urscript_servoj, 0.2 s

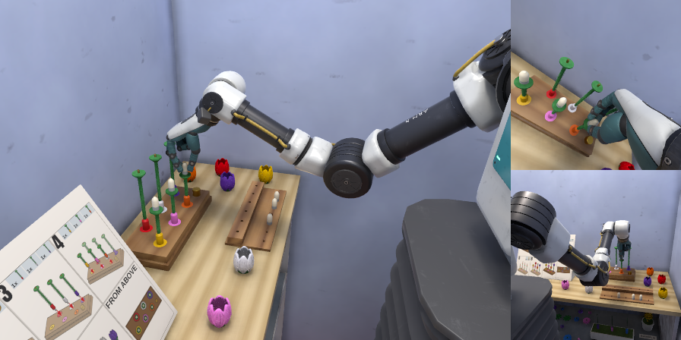R joints 38 14 80 13 -81 -1, 616 -333 152, 0 0 -100, 100 -2 0, 9, tips 15 34 125, 24 56 126, 6 60 125, -10 41 61, -22 40 55. Torso joints 418. Base. Camera 292 452 597, 16 -86 -48, -98 -20 3
servoj([0.6588, 0.2455, 1.3994, 0.2346, -1.4083, -0.0233])
rq_move(232)
set_thumb([0.015, 0.034, 0.125])
set_index([0.024, 0.056, 0.126])
set_middle([0.006, 0.060, 0.125])
set_ring([-0.010, 0.041, 0.061])
set_little([-0.022, 0.040, 0.055])
set_torso([0.418])
set_base([0.000, 0.000, 0.0000])

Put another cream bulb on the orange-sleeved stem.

rq_move(178)
set_thumb([0.015, 0.024, 0.125])
set_index([0.024, 0.070, 0.126])
set_middle([0.006, 0.072, 0.125])
set_ring([-0.010, 0.041, 0.062])
set_little([-0.022, 0.040, 0.057])
set_base([0.000, 0.000, 0.0001])
